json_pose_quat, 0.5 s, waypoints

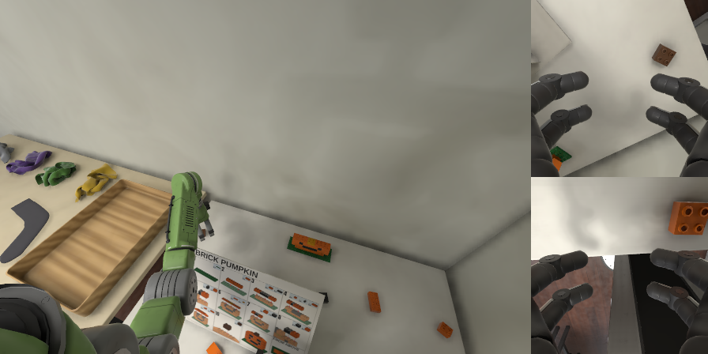R 112 58 790, 0 0 -100, -26 -97 0, 55, tips 18 -35 135, 18 36 136, -18 35 135, -18 -35 135. L 543 318 900, 0 0 -100, 77 64 0, 55, tips 18 35 135, 18 -36 135, -18 -35 135, -18 35 135. Base. Camera 115 9 1626, 72 9 -69, 13 -99 0
{"right": {"position": [0.112, 0.058, 0.790], "rotation": [0.000, -0.991, 0.131, -0.001], "gripper": 0.055, "thumb": [0.018, -0.035, 0.135], "index": [0.018, 0.036, 0.136], "middle": [-0.018, 0.035, 0.135], "ring": [-0.018, -0.035, 0.135]}, "left": {"position": [0.543, 0.318, 0.900], "rotation": [0.002, -0.422, -0.906, 0.001], "gripper": 0.055, "thumb": [0.018, 0.035, 0.135], "index": [0.018, -0.036, 0.135], "middle": [-0.018, -0.035, 0.135], "ring": [-0.018, 0.035, 0.135]}, "base": [0.000, 0.000, 0.000]}

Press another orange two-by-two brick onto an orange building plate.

{"right": {"position": [0.112, 0.057, 0.790], "thumb": [0.018, -0.036, 0.136], "index": [0.018, 0.035, 0.135], "middle": [-0.018, 0.035, 0.134], "ring": [-0.018, -0.035, 0.136]}, "left": {"position": [0.543, 0.317, 0.900], "thumb": [0.018, 0.035, 0.134], "index": [0.018, -0.036, 0.136]}, "base": [0.000, -0.069, -0.053]}
